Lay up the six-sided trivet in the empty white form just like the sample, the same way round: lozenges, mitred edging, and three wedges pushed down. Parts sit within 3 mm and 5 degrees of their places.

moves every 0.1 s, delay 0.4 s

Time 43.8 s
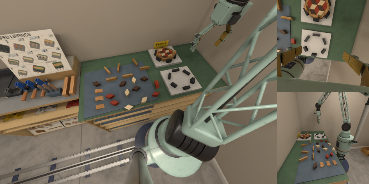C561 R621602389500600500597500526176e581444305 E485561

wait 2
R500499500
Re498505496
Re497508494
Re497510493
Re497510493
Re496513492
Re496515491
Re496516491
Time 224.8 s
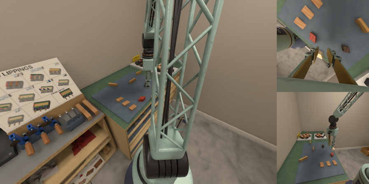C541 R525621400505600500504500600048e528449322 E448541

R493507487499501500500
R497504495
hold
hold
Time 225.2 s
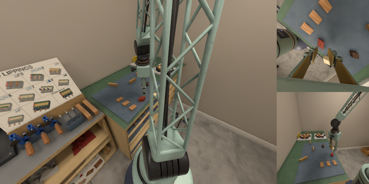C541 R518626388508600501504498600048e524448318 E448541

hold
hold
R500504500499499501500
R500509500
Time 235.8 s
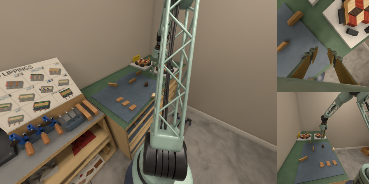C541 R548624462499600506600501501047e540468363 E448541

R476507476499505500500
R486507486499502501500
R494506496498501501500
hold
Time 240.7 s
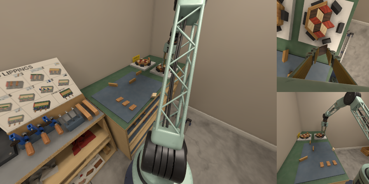C541 R588619497491599505583510446035e564490385 E448541

R512506511502503500500
R505504505
hold
hold
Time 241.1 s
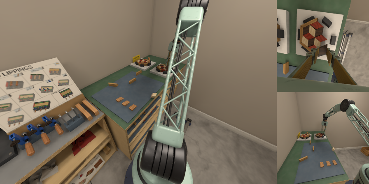C541 R600621507490599506579512439035e572503395 E448541

hold
hold
R500503500
R500506501500501500500
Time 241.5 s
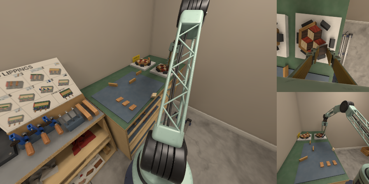C541 R601621508491599507578512439035e572503395 E448541

R500512501
R500516500
R500517500
R500514500
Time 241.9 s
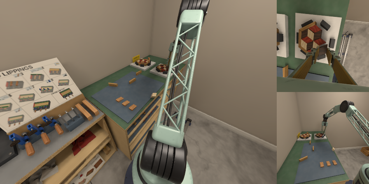C541 R601623509491599507578512438035e572504395 E448541

R500510501
R499506502
R499503502
R499502501
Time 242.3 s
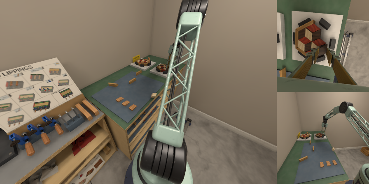C541 R601630509491599507578512438035e573506397 E448541

R500501501
hold
R500500500
hold
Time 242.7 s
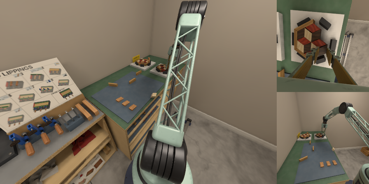C541 R600632509491599507578512438035e573507398 E448541

R500500500500500500512
hold
hold
hold
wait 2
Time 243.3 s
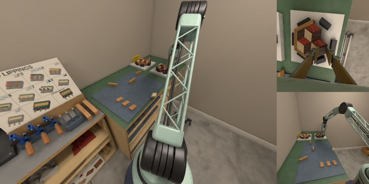C541 R600632509491599507578512438036e573507398 E448541

hold
R498500499
R497500499
R496500503
R496500506
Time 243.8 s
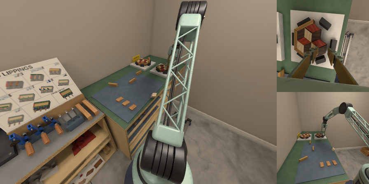C541 R600632509491599507578512438047e573507398 E448541

hold
hold
R500500500
hold
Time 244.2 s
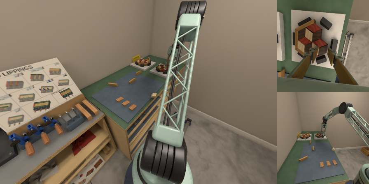C541 R599632511491599507578512438047e572508398 E448541

hold
R502499499
R503497498
R502491498
R500487497
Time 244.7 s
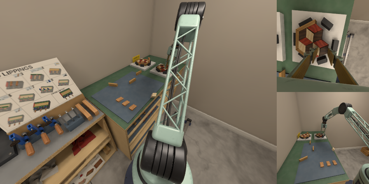C541 R599632511491599507578512438047e572508399 E448541

R496484491500501501500
R491483481500503502500
R484486467501505503500
R479493457501507504500
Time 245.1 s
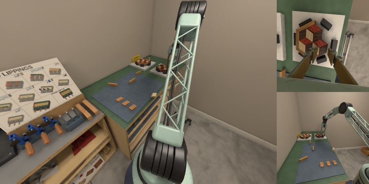C541 R599628510491599508578512438047e572506397 E448541

R477497452500508505500
R477498452499507505500
R477498451499507505500
R476499451499507506500
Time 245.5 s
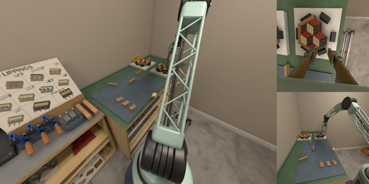C541 R592623494487599511571517432047e569492386 E448541

R476500451498507506500
R477500452498507506500
R476499452498507506500
R476499451498506506500
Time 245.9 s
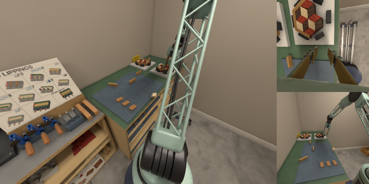C541 R581623472481597515561523425047e565476369 E448541

R476499452497506506500
R477500453497506506500
R476500452497506507500
R476500451498507507500
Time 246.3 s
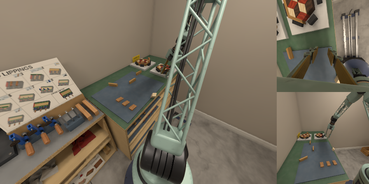C541 R572623453477596517552527419047e561465354 E448541

R477500452498507506500
R476500452497506506500
R476502453497505506500
R477504453497505506500
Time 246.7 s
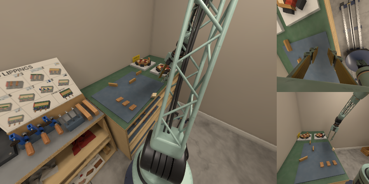C541 R562623431471594520540531414047e557458340 E448541

R478506457497506506500
R481509463497505506500
R488511475498503505500
R494511487498501503500
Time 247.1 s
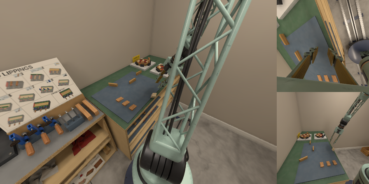C541 R552624410466591522528533410047e553452326 E448541

hold
R499502500
hold
hold
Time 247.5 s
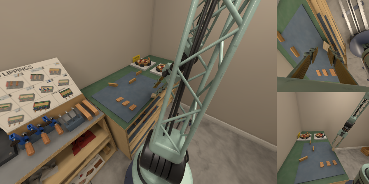C541 R546628398462589524520533408047e553451323 E448541

hold
R503506500499500502500
R505512499498499503500
R505516500
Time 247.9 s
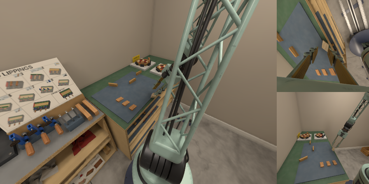C541 R546629398462590522521532408047e554451324 E448541

R501517499500500501500
R498516500
R496512501
R496507502
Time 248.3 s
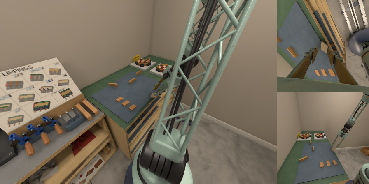C541 R547634398459589520521531407047e558454330 E448541

R498504502
hold
hold
R500500500500500500483
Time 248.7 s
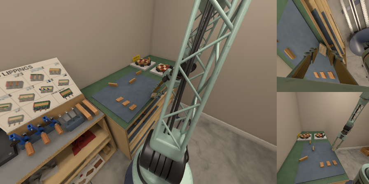C541 R546638398458589521520531407047e560456336 E448541

R500500500
hold
hold
hold
hold
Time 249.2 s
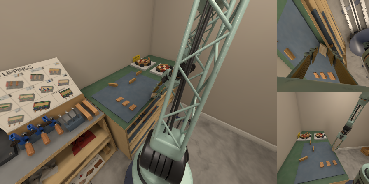C541 R546639399459589521520531407047e560457336 E448541

R500500500500500500494
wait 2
R500496500
R500491500
R500485499
R500481500
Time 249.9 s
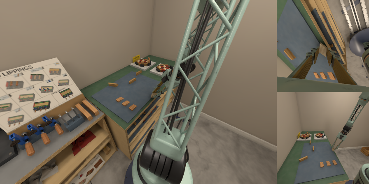C541 R546639399459589521520531407035e560457336 E448541

R500483500
R500490500
R500496500
hold
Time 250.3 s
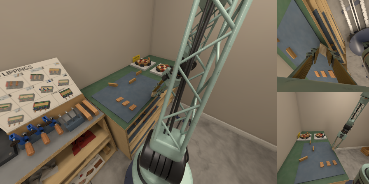C541 R546633399459589521520531407035e557454330 E448541

hold
hold
hold
B500493500
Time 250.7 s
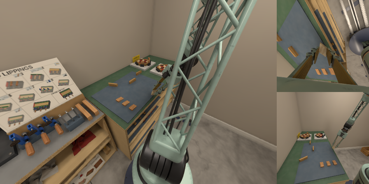C541 R546630398459589521520531407035e556453328 E448541

B500481500
R501500501 B500468500
B500457500
B500449500
B500444500
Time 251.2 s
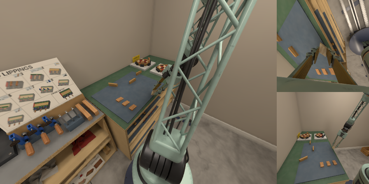C541 R546630399459589521520532407035e556452327 E448541

B500443500
B500446500
B500452500
B500460500
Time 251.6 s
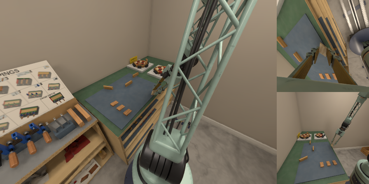C541 R546630398459589521520531407035e556453327 E448541

B500471500
B500485500
hold
hold
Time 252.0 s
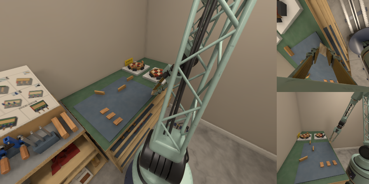C541 R546630398458589520520531407035e558453329 E448541

hold
hold
hold
R501494501500499499500
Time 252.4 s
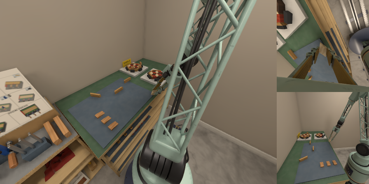C541 R546630399458589520521531407035e556453328 E448541

R502487504501498498500
R505481514501495496500
R510478526501493495500
R516482537501492494500
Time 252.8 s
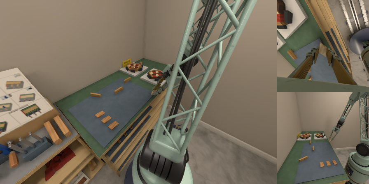C541 R546629399459589521521531407035e556452326 E448541

R519488545501491493500
R520494549502491493500
R520497549503491493500
R520500549503492493500
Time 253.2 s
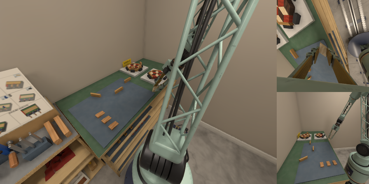C541 R549621407463591518530530410035e553451325 E448541

R520501549503492493500
R519501548503491493500
R520500549503491493500
R520501549502491493500
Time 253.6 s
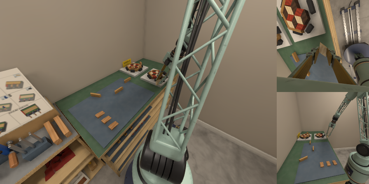C541 R558618428470594514546527416035e555457339 E448541

R520502549502491492500
R520502549502491492500
R520502549502491493500
R518504545502491494500
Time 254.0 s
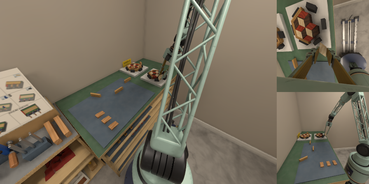C541 R568618452478597510562522425035e557465354 E448541

R515506539502492494500
R511506527502495495500
R506506516502497497500
hold
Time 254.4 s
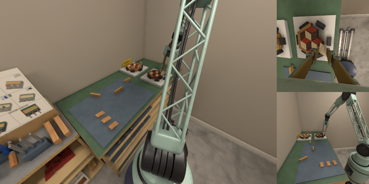C541 R576619470485599507573515433035e559475369 E448541

R501501501
hold
hold
hold
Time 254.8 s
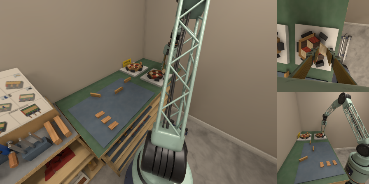C541 R580621481490599507579512439035e560480375 E448541

hold
R499504501499500500500
R499509501
R499515500
R500517499
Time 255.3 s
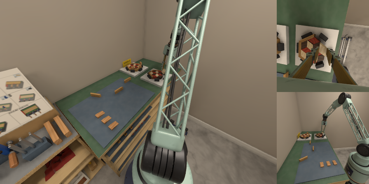C541 R580621481490599508579512439035e560480375 E448541

R500517500
R500514500
R499510501
R498506500
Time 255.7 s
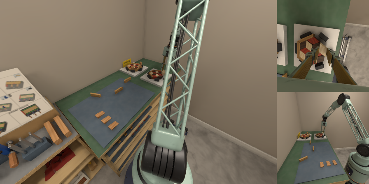C541 R579628481490599507579512439035e560482378 E448541

R498503500
R498502500
hold
hold
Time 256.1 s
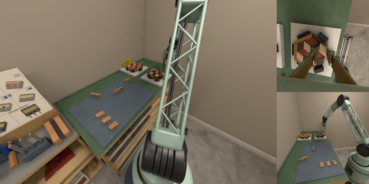C541 R579632481490599507579512439035e561484379 E448541

hold
hold
hold
R500500499
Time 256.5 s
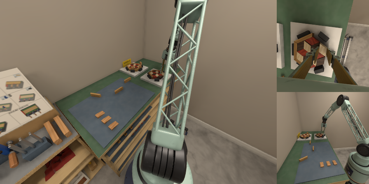C541 R578632481490599507579512439035e560484380 E448541

hold
hold
hold
R500500500500499500512
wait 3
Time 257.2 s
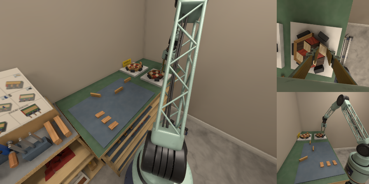C541 R578632481490599507579512439035e560484380 E448541

R500500501
R500500502
R498500503
R495500503
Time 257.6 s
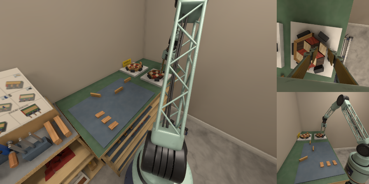C541 R578632481490599507579512440047e560484380 E448541

R495500502
R497500501
hold
hold
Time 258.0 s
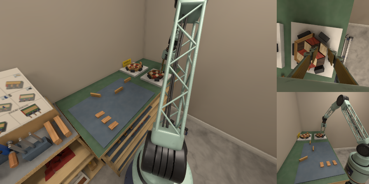C541 R577632482490599507579512440047e560484380 E448541

hold
R502499499
R503497498
R503492498
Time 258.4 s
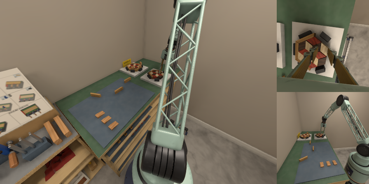C541 R577632482490599507579512440047e560484380 E448541

R499487498
R490483495
R480483490499501499500
R466488483498501499500
R456494478498500499482
